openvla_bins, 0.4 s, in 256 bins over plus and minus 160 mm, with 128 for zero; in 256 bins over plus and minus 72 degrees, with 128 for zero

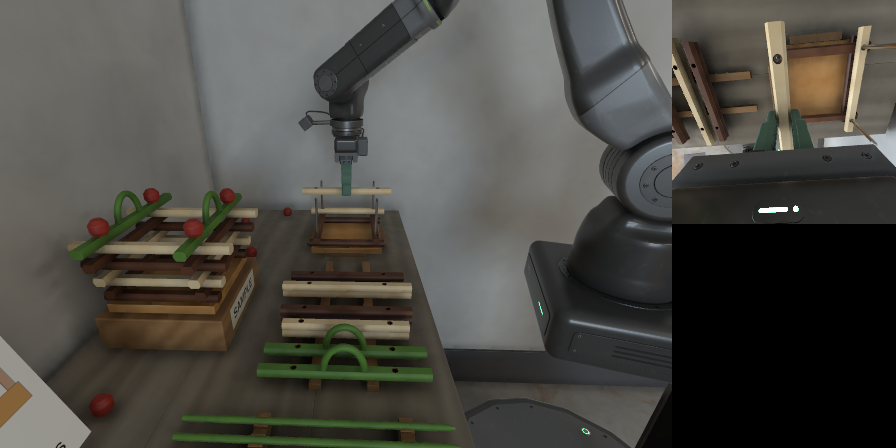R 24 -81 771, 1 91 41, 5 -41 91, 17. Base. Camera 397, -1 -92 -40

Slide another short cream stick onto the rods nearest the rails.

128 141 134 128 128 128 23 128 128 128
